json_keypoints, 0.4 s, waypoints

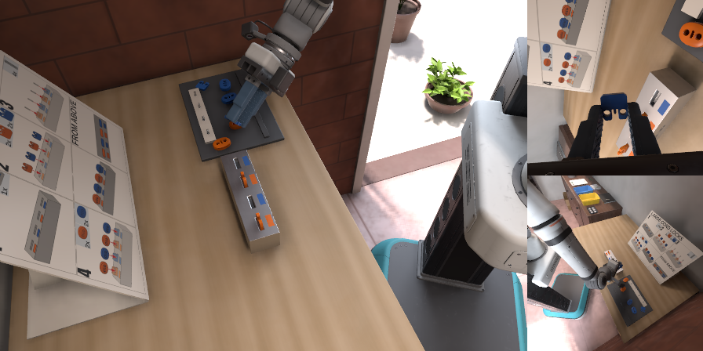R 14 -533 134, 70 -41 -59, -53 25 -81, 25. Base. Camera 542 -318 664, -60 -20 -78, -26 97 -5
{"arm": {"points": [-69.7, -483.8, 203.9, 26.0, -538.5, 151.6, 2.3, -527.3, 115.5]}, "base": [0.0, 0.0, 0.000]}

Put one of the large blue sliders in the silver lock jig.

{"arm": {"points": [-37.7, -445.3, 188.3, 49.8, -520.9, 151.9, 49.4, -500.0, 124.1]}, "base": [0.3, 0.0, 0.000]}
